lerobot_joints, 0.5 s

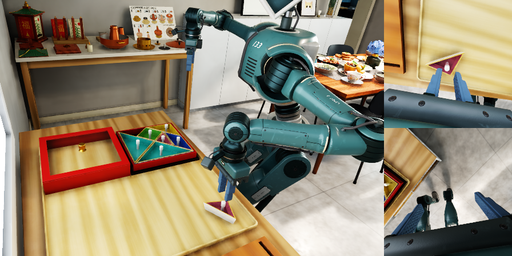R joints 101 51 -85 120 -77 98 -109, 373 -185 236, 0 0 -100, 0 -100 0, 110. L joints 103 126 -112 132 -103 87 38, 186 471 82, 0 0 -100, 52 -85 0, 26. Torso joints 362. Base. Camera 255 1090 617, 6 -87 -49, -99 -11 8
{"right_j1.pos": 100.7, "right_j2.pos": 51.1, "right_j3.pos": -85.0, "right_j4.pos": 120.5, "right_j5.pos": -77.3, "right_j6.pos": 97.9, "right_j7.pos": -109.4, "right_grip.pos": 100, "left_j1.pos": 103.4, "left_j2.pos": 126.5, "left_j3.pos": -112.0, "left_j4.pos": 131.6, "left_j5.pos": -103.1, "left_j6.pos": 87.1, "left_j7.pos": 38.5, "left_grip.pos": 24, "t1.pos": 361.8, "forward.pos": 0.0, "left.pos": 0.0, "turn_left.pos": 0.0}

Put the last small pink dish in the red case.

{"right_j1.pos": 100.7, "right_j2.pos": 51.1, "right_j3.pos": -85.0, "right_j4.pos": 120.5, "right_j5.pos": -77.3, "right_j6.pos": 98.0, "right_j7.pos": -109.4, "right_grip.pos": 100, "left_j1.pos": 103.1, "left_j2.pos": 126.6, "left_j3.pos": -113.0, "left_j4.pos": 131.0, "left_j5.pos": -103.8, "left_j6.pos": 85.8, "left_j7.pos": 38.2, "left_grip.pos": 24, "t1.pos": 361.8, "forward.pos": -0.1, "left.pos": 0.1, "turn_left.pos": 0.0}
